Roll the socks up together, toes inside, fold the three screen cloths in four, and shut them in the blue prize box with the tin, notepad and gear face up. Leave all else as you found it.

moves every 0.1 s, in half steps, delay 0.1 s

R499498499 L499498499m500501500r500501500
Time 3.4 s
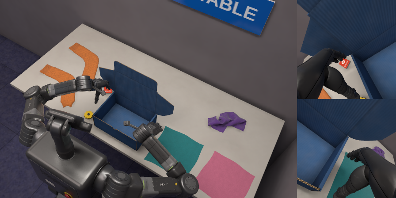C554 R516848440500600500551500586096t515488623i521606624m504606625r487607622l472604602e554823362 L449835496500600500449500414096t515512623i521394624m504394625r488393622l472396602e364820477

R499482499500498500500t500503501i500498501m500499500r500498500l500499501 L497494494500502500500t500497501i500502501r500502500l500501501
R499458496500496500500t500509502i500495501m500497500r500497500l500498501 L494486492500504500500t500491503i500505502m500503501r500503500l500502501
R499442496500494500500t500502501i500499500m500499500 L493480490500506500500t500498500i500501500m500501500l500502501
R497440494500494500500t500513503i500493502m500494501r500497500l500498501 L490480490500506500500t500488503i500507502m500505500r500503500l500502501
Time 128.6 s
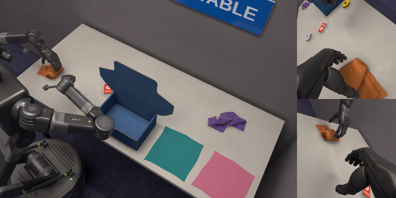C554 R396844512498599514482486597070t515504625i521589626m504589625r487590622l472591609e458810427 L355860568485599508413483547093t515507624i521400625m504400625r487399622l473402606e267815574

hold
L506510494
L508522492500498500500t500499500r500501500
L510528490499498499500
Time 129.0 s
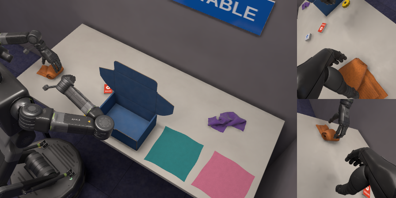C554 R396844512498599514482486597070t515504625i521589626m504589625r487590622l472591609e458810427 L356862568485599508413483546093t515507624i521400625m504400625r487399622l473402606e267816573

L507526493
L504524496
L501522499
L500520500
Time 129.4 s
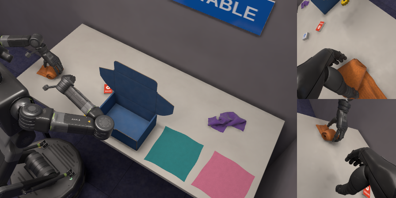C554 R396844512498599514482486597070t515504625i521589626m504589625r487590622l472591609e458810427 L357868567486599507413484546092t515506624i521400625m504400625r487400622l473402606e268818573

L499520499
L500518497
L501514499
L501508499
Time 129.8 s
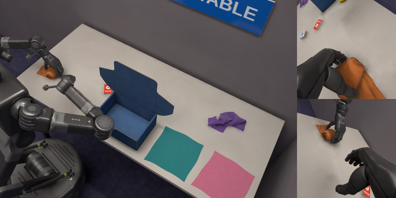C554 R396844512498599514482486597070t515504625i521589626m504589625r487590622l472591609e458810427 L357872567486599507413484546092t515506624i521400625m504400625r487400622l473402606e268820572

hold
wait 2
L497498500500498500500t500499500r500502500l499500500
Lt500494501i500503501m500502500r500505500l500502501
L496498501t500498500i500502500r500501500
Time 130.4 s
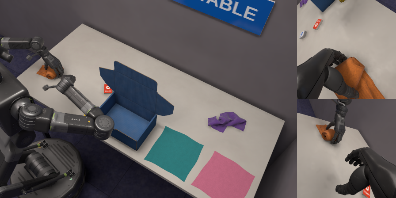C554 R396844512498599514482486597070t515504625i521589626m504589625r487590622l472591609e458810427 L357872567486599507412484545091t515505624i521400626m504400625r487401622l472403606e267819572

L496498501t500496500i500504500m500505500r500504500l500503501
L496498501m500505500r500504500l500502501
L497498503500498500500t500497500i500503500m500505500l500503501
L497498503t500496500i500503500m500505500r500504500
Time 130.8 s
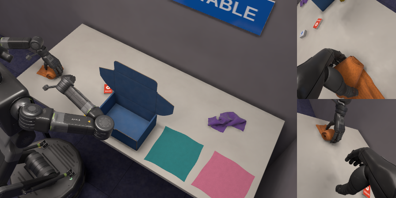C554 R396844512498599514482486597070t515504625i521589626m504589625r487590622l472591609e458810427 L356872567486599507412484545081t515501625i521404626m504405625r487406622l472406607e266819572

L496498501i500506500m500505500r500504500l500504501
Lt500497500i501503500m500505500r500504500l500503501
L497498500t500497500i501505500m500505500r500505500l500504501
L496498501499498496500t500497500m500505500r500505500
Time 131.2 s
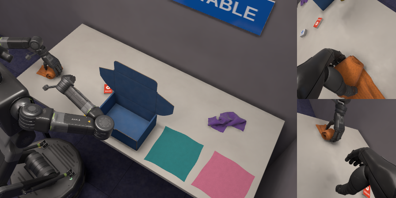C554 R396844512498599514482486597070t515504625i521589626m504589625r487590622l472591609e458810427 L355872568486599507412484545072t515497625i521409626m504411625r487411622l472410609e266819572

L494498503497498492500t500497500i500505500m500505500r500505500l500505500
L493496501496498490500t500497500m500505500r500504500l500503500
L493496501494498489500t500494500i500503500m500505500r500505500l500504500
L494496500494498489500t500497500i500504500
